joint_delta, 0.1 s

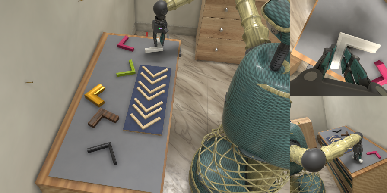R joints 140 62 39 115 -73 -77 -77, 644 -391 60, 1 0 -100, 89 46 1, 27. Torso joints 414. Base. Camera 334 986 1102, 19 -64 -74, -96 -28 0

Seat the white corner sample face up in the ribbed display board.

R513475524509532481565473 B500500500
